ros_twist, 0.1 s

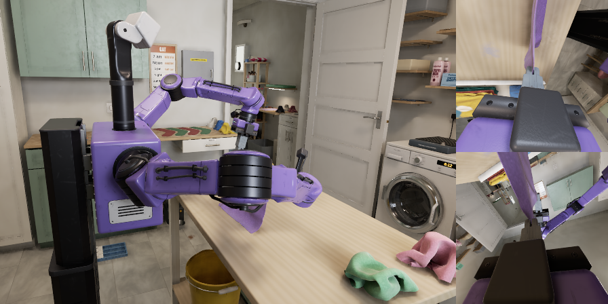R 491 -103 1057, 7 100 -2, -97 8 23, 2. L 486 140 1060, -24 0 -97, -97 -3 24, 2. Base. Camera -8 -959 1357, 37 90 -24, 93 -37 2

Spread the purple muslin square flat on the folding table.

right_twist: {linear: {x: 0.100, y: 0.003, z: -0.059}, angular: {x: -0.03, y: -0.01, z: -0.08}}
right_gripper: {position: 0.000}
left_twist: {linear: {x: 0.105, y: 0.004, z: -0.064}, angular: {x: 0.00, y: 0.00, z: 0.00}}
left_gripper: {position: 0.000}
cmd_vel: {linear: {x: 0.000, y: 0.000}, angular: {z: 0.00}}
